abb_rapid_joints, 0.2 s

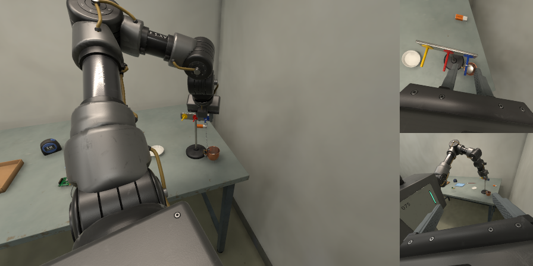R joints 76 36 -28 109 -64 44 -99, 424 -96 439, -31 94 -17, 94 33 10, 110. L joints -5 122 -2 120 -65 -7 -2, 413 615 219, 31 39 -87, 78 -62 0, 36. Torso joints 662. Camera 93 77 576, 40 72 -57, 88 -48 0
T_ROB_R: MoveAbsJ [76.0,36.5,-27.9,109.4,-63.9,44.2,-99.2], vmax, fine, tool0;
T_ROB_R: g_MoveTo 110.0;
T_ROB_L: MoveAbsJ [-5.3,122.1,-1.8,120.1,-65.2,-6.6,-2.1], vmax, fine, tool0;
T_ROB_L: g_MoveTo 36.1;
Set_torso [662.2];

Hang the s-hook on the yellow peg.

T_ROB_R: MoveAbsJ [76.0,36.6,-27.9,109.5,-63.9,44.3,-99.2], vmax, fine, tool0;
T_ROB_L: MoveAbsJ [-8.5,120.2,-1.9,118.1,-63.5,-9.2,-3.6], vmax, fine, tool0;
